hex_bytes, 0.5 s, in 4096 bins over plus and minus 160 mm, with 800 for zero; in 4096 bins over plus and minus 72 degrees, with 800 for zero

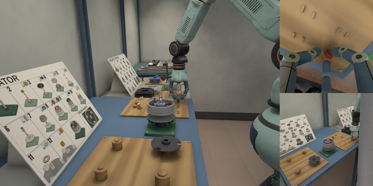R 188 314 985, 0 100 0, 19 0 98, 24, tips 0 -20 147, 17 10 146, -17 10 146. Base. Camera 342, -1 27 96, 100 4 0

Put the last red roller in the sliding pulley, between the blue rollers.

8007FF835800800800E4B8008418007CD7EA8058357E7801800800800
